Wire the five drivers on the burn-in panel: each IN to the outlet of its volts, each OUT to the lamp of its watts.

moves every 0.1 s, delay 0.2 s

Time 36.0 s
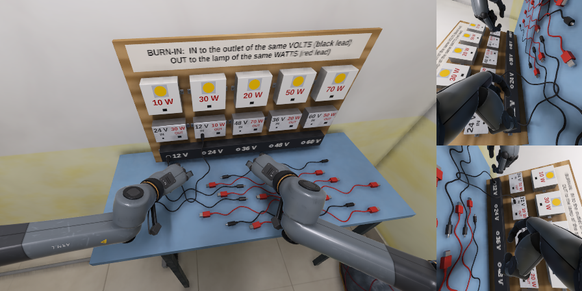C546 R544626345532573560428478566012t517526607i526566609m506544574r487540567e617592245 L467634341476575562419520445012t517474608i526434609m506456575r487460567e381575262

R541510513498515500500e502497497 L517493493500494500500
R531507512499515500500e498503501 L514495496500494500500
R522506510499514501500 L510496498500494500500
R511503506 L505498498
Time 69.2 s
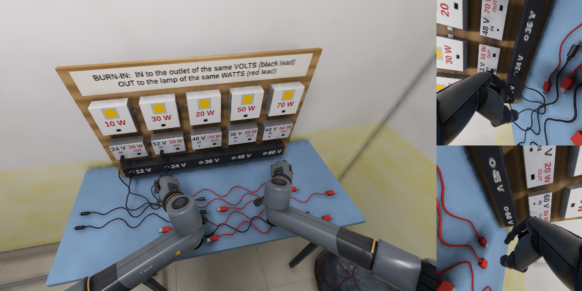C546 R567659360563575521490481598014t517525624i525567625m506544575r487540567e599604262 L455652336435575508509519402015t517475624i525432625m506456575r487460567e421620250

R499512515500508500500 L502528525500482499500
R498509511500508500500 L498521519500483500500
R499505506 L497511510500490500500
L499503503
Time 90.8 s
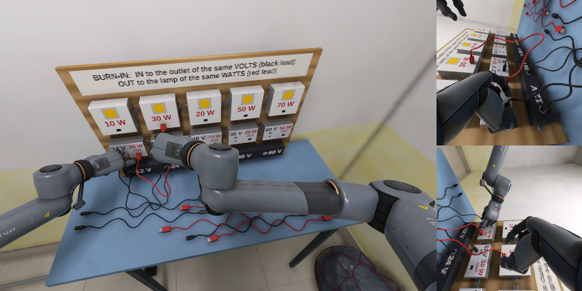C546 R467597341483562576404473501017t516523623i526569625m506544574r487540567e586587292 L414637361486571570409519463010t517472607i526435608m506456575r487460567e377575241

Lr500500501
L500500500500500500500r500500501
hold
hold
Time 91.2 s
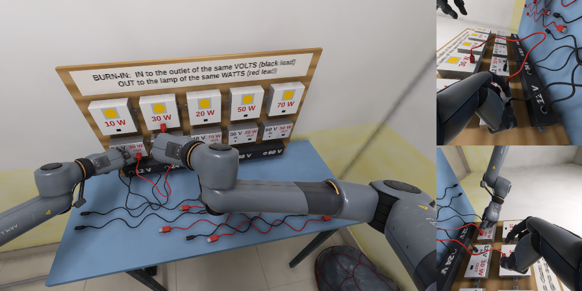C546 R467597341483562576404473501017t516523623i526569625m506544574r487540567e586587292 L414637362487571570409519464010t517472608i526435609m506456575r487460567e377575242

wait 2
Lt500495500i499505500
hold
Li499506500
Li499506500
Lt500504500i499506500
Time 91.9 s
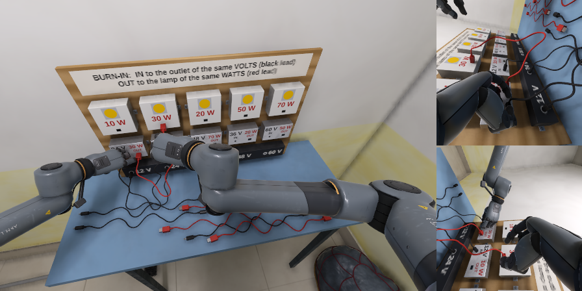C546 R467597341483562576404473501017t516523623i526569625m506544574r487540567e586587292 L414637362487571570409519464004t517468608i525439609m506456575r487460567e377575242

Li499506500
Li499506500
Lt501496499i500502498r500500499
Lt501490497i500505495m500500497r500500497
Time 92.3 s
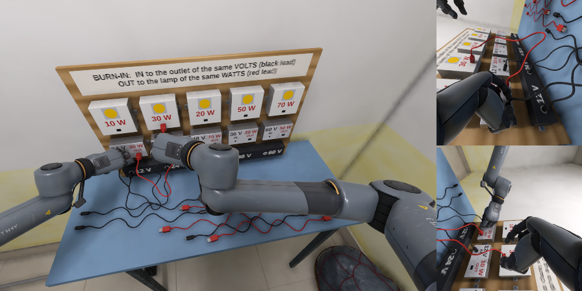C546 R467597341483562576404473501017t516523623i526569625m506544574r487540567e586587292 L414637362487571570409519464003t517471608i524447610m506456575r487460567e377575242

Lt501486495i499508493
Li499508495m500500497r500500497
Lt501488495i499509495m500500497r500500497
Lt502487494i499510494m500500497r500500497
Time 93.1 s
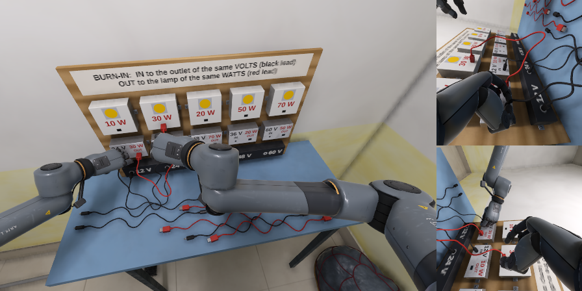C546 R467597341483562576404473501017t516523623i526569625m506544574r487540567e586587292 L413637362487571570409519463000t517467608i524450608m506456568r487460561e377575242

Lt503485493m500500497
hold
Li499510493m500499498r500499499
hold
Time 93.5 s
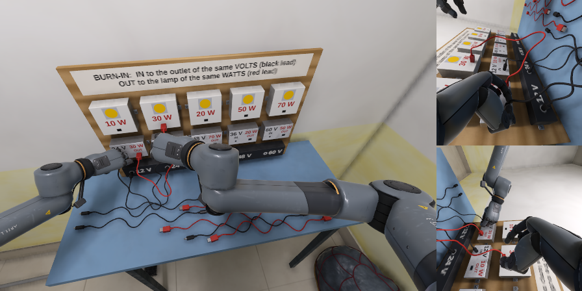C546 R467597341483562576404473501017t516523623i526569625m506544574r487540567e586587292 L413637362487571570409519463000t516467608i524450608m506456564r487458557e377575242

L502500503
L503500505
L503500507
L502500509
L501500510
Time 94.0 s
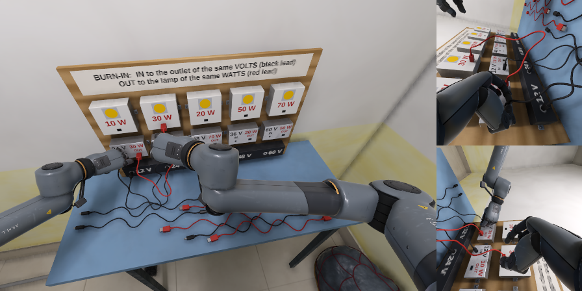C546 R467597341483562576404473501017t516523623i526569625m506544574r487540567e586587293 L414637363487571569409519463000t516468608i524451607m506455563r487458557e377576243

L501500511
L500500512
L500500512
L500500513
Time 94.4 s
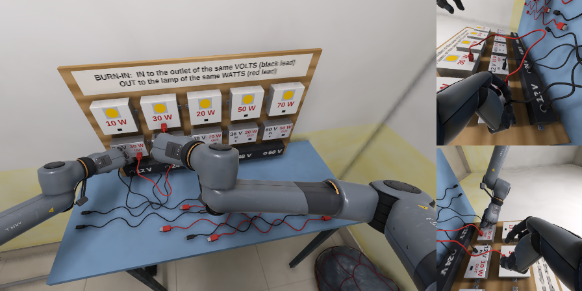C546 R467597341483562577404473501017t516523623i526569625m506544574r487540567e586587294 L413638364487571569409519463000t517468608i524452605m506455563r487458557e377576245

hold
hold
L500500508t502484494i499507498r500499500
L500500503500500500500t502489496i500501500m500501503r500500502
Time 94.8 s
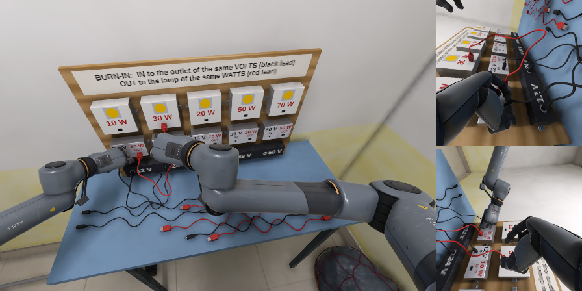C546 R467597341483562577404473501017t516523623i526569625m506544574r487540567e586587294 L414638365487571570409519463000t517468608i524452605m506455563r487458557e378577246

L499501501t501498499i501491503m500502507r500502506
L500501500t500504501i501483503m500500506r500501506
L501499500t500506501i502484503m500501508r500501506
R500500500 L502497498i501489501m500500506r500501505
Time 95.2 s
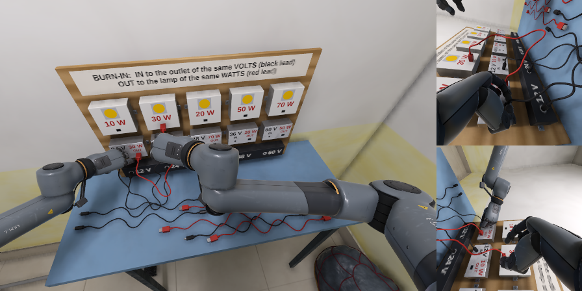C546 R467597341483562576404473501017t516523623i526569625m506544574r487540567e586587292 L413638363487571569409519463001t518468607i525444608m506457569r487459562e377576242

R499500499 L501497496t500503499i500496500
L501497496t500500499i500499500
Li500501500
hold
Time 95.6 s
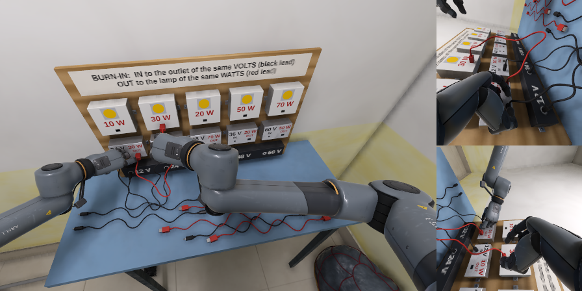C546 R466597341483562576404473501017t516523623i526569625m506544574r487540567e586587292 L414637361487571570409519463012t517473608i526434609m506457575r487460566e377575241

hold
L501500500
hold
R501500500t500497501i500506502 L502500500500501500500
Rt500486502i502517503
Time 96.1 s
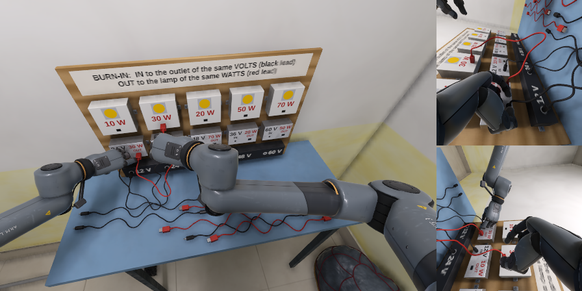C546 R466597341483562576404473501017t516523623i526569625m506544574r487540567e586587292 L414637361487571569409519463011t517473608i526435609m506457575r487460567e377575241

Rt500475501i502525501
Rt501471498i503527497
Rt501477496i502520496
hold
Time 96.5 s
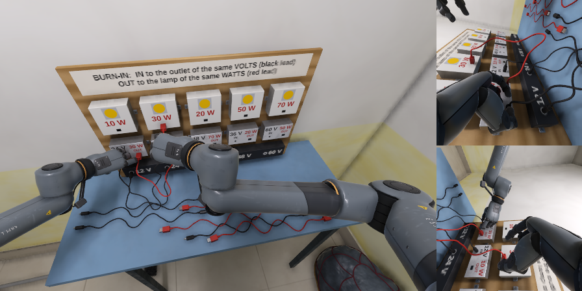C546 R467597341483562576404473501046t516505625i527590627m506544574r487540567e586587292 L414637361488571570409519464011t517473608i526435609m506457575r487460567e377575242

hold
hold
hold
hold
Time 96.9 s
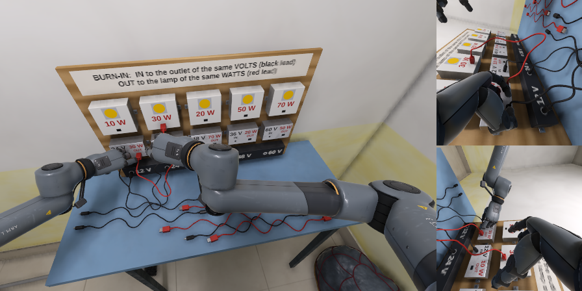C546 R467597341483562576404473501071t517487621i529605624m506544574r487540567e586587292 L414637361488571570409519464011t517473608i526435609m506457575r487460567e377575242

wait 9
Rt500513502i499490501 L500496495t500501500i500499500
Rt500517500i499485501 L500493489500499500500
Rt500518495i499486499 L502489481
R502499497500501500500t500514488i499488491 L504487476
R508501488499506500500t500513486i499487484e501504496 L505490479
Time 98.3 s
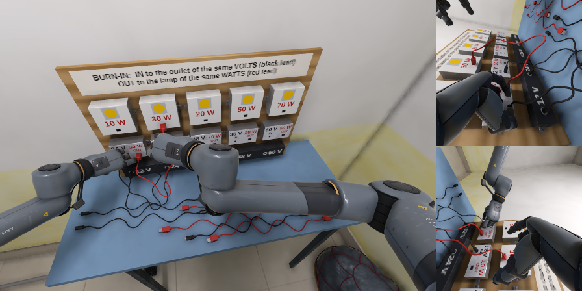C546 R467597341483562576404473501051t517501623i528593625m506544574r487540567e586587292 L414635358487571569409519463012t517473608i526434609m506457575r487460567e376573237

R515504478498511500500t500511490i499489487 L504495485499499500500
R525512476498513500500t500511495i499490493 L503497488
R533521479498513500500i499490498 L503498487
R538526484497513500500i500495500 L504498486499499500500
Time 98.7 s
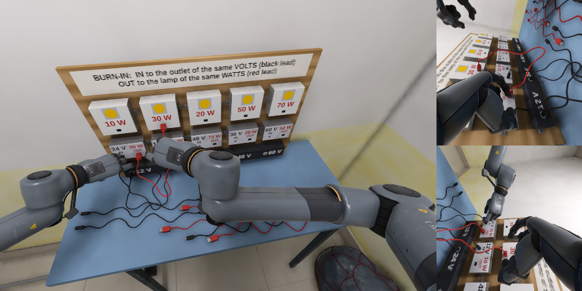C546 R471599335491564577405472511027t517517608i527577610m506544574r487540567e588592288 L416631350486571569409519462012t517474608i526434609m506457575r487460567e375569231

R539528488497514500500i500495500 L505499486
R539528492498514499500i500496500e520509472 L506502487
R538529494498514499500t500501500e520506472 L507505488499499499500
R539530496497513500500t500503500e519504471 L507508490
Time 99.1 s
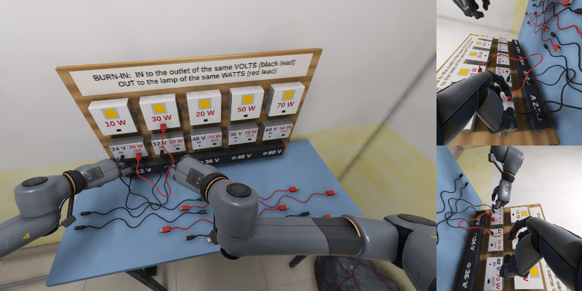C546 R488610328505567574409473531017t517523607i526569609m506544574r487540567e597598275 L418631344486572568410519461012t517474608i526434609m506457575r487460567e375568226

R539530498497513500500t500501500i500498499e519503471 L506511492499499500500
R539529499497513500500t500504499i499495498m500500498r500500498e516501474 L506512494499499500500
R540529500498514500500t500499500i500499500m500500501r500499500e515499475 L506513495
R540529501498514499500t500501500i500502501r500500501 L505514495499500499500
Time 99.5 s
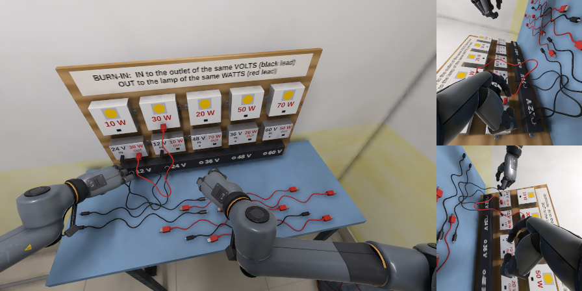C546 R505623327519570569417474549013t518525607i526565608m506544574r487540567e605599262 L420635340485573567410519460012t517474608i526434609m506457575r487460567e376571224

R540527501497513499500r500500501 L504513494499499499500
R540526502497513500500 L504513493499499500500
R540526503498513500500 L504512492499499500500
R538522505498513500500e508495488 L504511492
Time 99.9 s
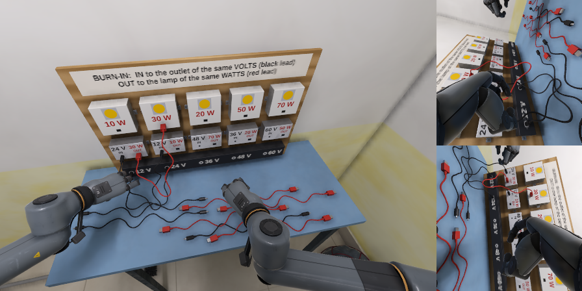C546 R523635327533572561428477566012t518527607i526566609m506544575r487540567e611597252 L423641338485574566411519458012t517474608i526434609m506457575r487460567e378576222

R535518505497513500500e505496493 L503509492499499500500
R529513505497514500500e501500495 L502507494
R521507504498513499500 L501505495499499499500
R511503503499508499500
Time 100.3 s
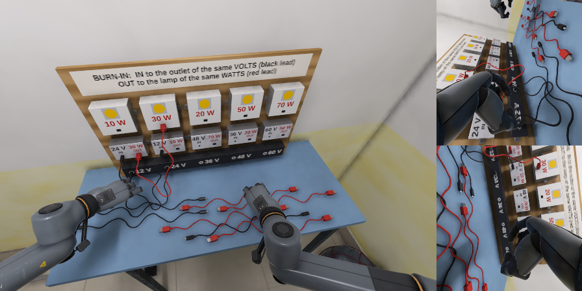C546 R539644329543575550443479579012t518527607i526566609m506544575r487540567e613596248 L424645334484575564412518457012t517474608i526434609m506457575r487460567e379578219

hold
R500500500
hold
hold
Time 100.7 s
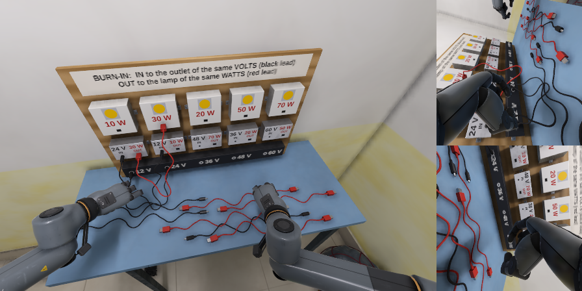C546 R544646329548575545451481585012t518527607i526566609m506544575r487540567e613597248 L424646333484575564412519456012t517474608i526434609m506457575r487460567e380579219

hold
hold
R499500502
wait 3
R500500500 B500500501
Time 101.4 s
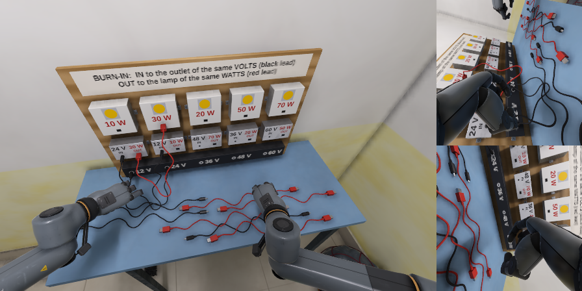C546 R544646330548575545450481585012t518527607i526566609m506544575r487540567e612597248 L424646333484575564412519456012t517474608i526434609m506457575r487460567e380579219

B500500508
B500500521
R499500500 L500500499 B500500536
L499500499 B500500549
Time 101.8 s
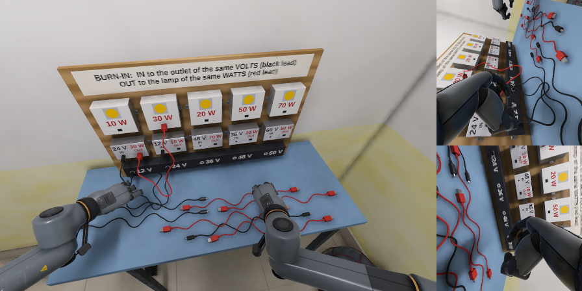C546 R544646330548575545450481585012t518527607i526566609m506544575r487540567e612597248 L424646333484575564412519456012t517474608i526434609m506457575r487460567e379579219

R498500500 L498500499 B500500559
B500500567
B500500572
B500500575
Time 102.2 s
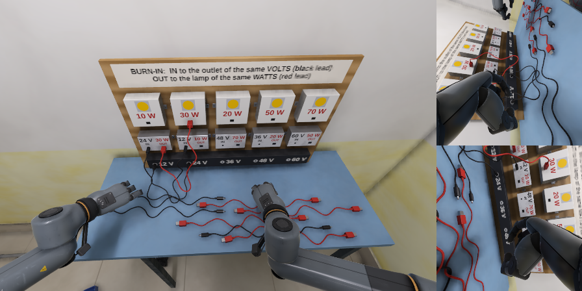C546 R543646330548575545450481585012t518527607i526566609m506544575r487540567e612598248 L424646333484575564412519456012t517474608i526434609m506457575r487460567e380579218

B500500576
B500500574
B500500568
B500500560
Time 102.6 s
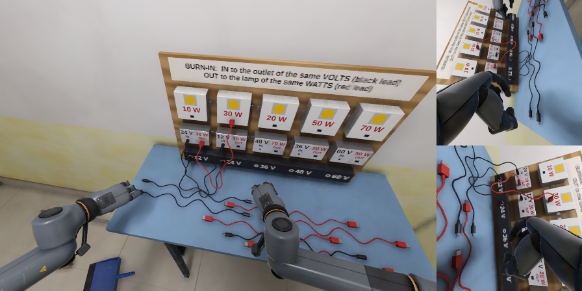C546 R543646330548575545450481585012t518527607i526566609m506544575r487540567e612598248 L424646333485575564412519456012t517474608i526434609m506457575r487460567e380579218

B500500550
B499500539
B499500526
L501500500 B500500511
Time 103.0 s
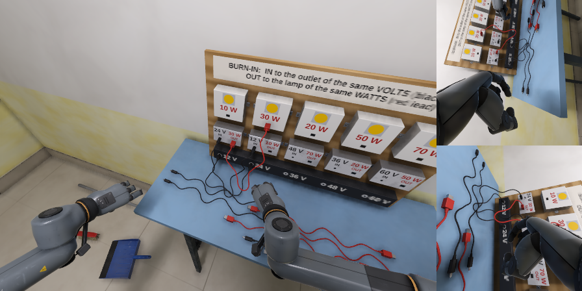C546 R543646330548575545450481585012t518527607i526566609m506544575r487540567e612598248 L424646333485575564412519456012t517474608i526434609m506457575r487460567e380579218

R502500499 L502500501
R502500500
hold
hold
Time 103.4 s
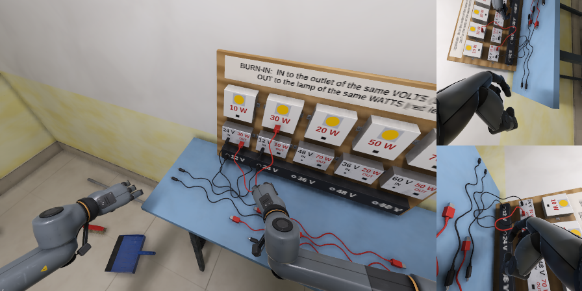C546 R544646330548575545450481585012t518527607i526566609m506544575r487540567e612597248 L424646333484575564412519456012t517474608i526434609m506457575r487460567e380579219

hold
R501505501500507500500 L506493508500495500500
R503511502500515499500 L514487518501489501500
R504516503500518499500 L520486526501487501500
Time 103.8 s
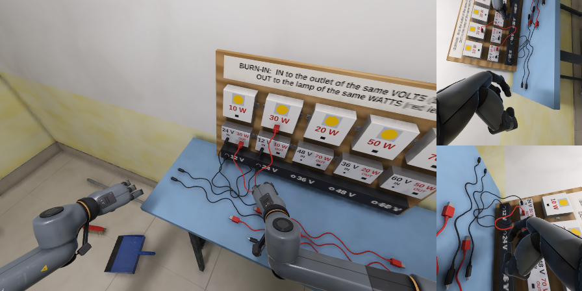C546 R544646330550575543454481587012t518527607i526566609m506544575r487540567e611599249 L425645335483575563413519454012t517474608i526434609m506457575r487460567e380579220

R504517503500518499500 L524489530501487501500
R505517503500518499500 L525495533501487501500
R506517503500517499500 L525500533501487500500
R506517503500517499500 L524506533501487500500
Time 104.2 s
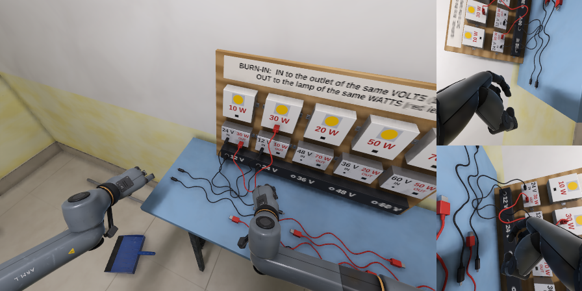C546 R546653331561574528478481596012t518527607i526566609m506544575r487540567e600609249 L434641347469574560424519438012t517474608i526434609m506457575r487460567e381587233

R507517503500518498500e477513508 L524511532500488501500
R508517503500518498500 L523516531500488501500
R508516504500517499500 L522520530501487501500
R509515504500517499500 L520523528501487501500
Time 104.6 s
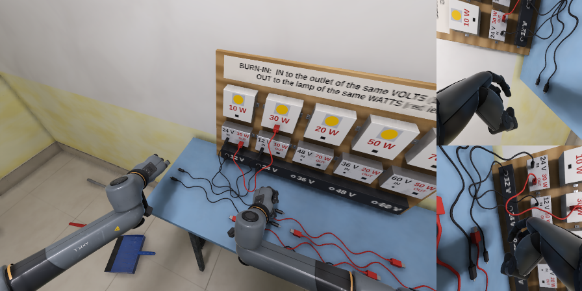C546 R549661331568573511504482598012t518527607i526566609m506544575r487540567e590614252 L444645361458574553437518425012t517474608i526434609m506457575r487460567e394603248

R510514504500517499500 L519525527501488501500
R512513504500518499500 L518527527501487501500e542517527
R514512504500518499500 L516528527501487501500
R515508505500517499500 L514527524501488500500
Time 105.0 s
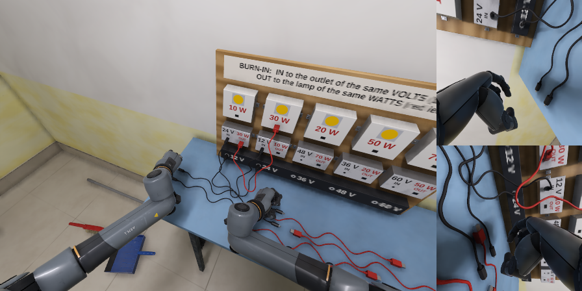C546 R554667333569572493529481594012t518527607i526566609m506544575r487540567e580618255 L452655373447572544453518414012t517474608i526434609m506457575r487460567e413613260

R514502505500517499500 L512525521501488500500
R511498504500518499500 L509521517501487501500
R508496503500516499500 L506516513501488501500
R504497501500510499500 L503509507501493500500
